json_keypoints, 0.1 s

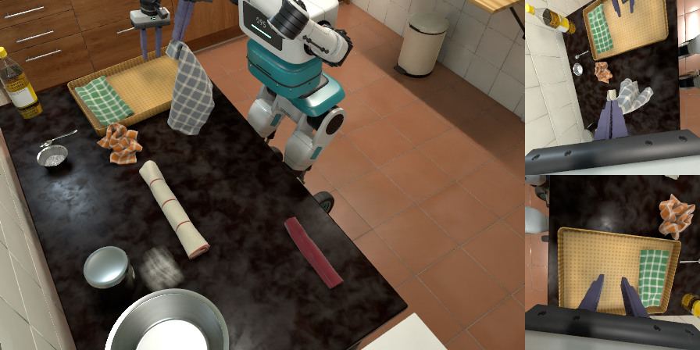R 408 -327 932, 17 -2 -98, 98 -13 17, 40. L 447 -15 1180, 41 -6 -91, -90 13 -41, 2. Base. Camera 974 1015 1897, -41 -50 -77, -77 63 0
{"right": {"points": [387.6, -324.9, 1050.0, 379.1, -323.2, 926.6, 437.4, -331.0, 936.9]}, "left": {"points": [398.1, -8.3, 1289.0, 437.5, -13.8, 1175.2, 457.3, -16.5, 1184.3]}, "base": [0.0, 0.0, 0.000]}

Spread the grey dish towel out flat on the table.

{"right": {"points": [387.6, -324.8, 1050.2, 379.1, -323.1, 926.9, 437.4, -330.9, 937.2]}, "left": {"points": [398.0, -8.4, 1289.0, 438.2, -13.9, 1175.6, 456.6, -16.4, 1184.1]}}
